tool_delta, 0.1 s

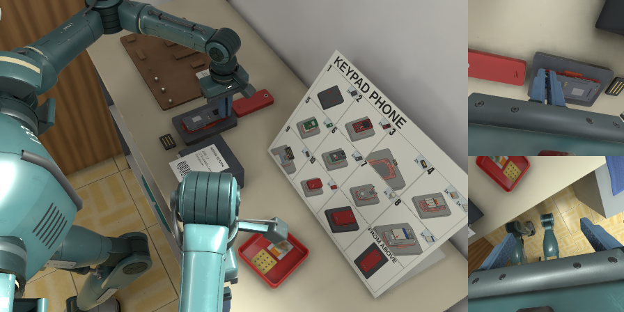R -27 621 248, 0 100 0, 21 0 -98, 110. L -20 797 740, 0 100 0, -88 0 -48, 5. Base. Camera 841, 0 80 60, 100 0 0

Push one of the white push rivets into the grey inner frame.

R500500500 L500500502500500500495
